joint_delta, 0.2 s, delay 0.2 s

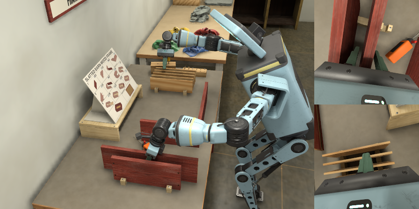R joints 117 30 -74 37 111 -92 -83, 680 -273 165, -1 57 -82, 100 2 0, 0. L joints 128 74 -104 80 -89 64 6, 568 565 104, 35 0 -94, 0 -100 0, 43. Torso joints 368. Base. Camera 236 1593 1117, 22 -81 -55, -97 -24 -3

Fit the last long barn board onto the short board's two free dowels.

R500500500500500500500501 L500500500500498500500457 B500500500
